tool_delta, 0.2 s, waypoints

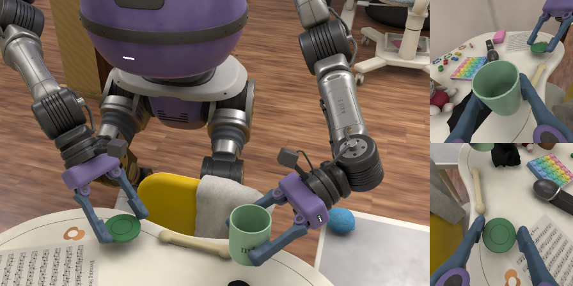R -156 566 573, 48 76 -43, -67 0 -74, 62. L 50 533 506, -83 41 -38, -41 0 91, 59. Camera 615, 0 57 82, 100 0 0

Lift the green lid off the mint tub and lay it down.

R487500515499500501490 L471481475509500496491
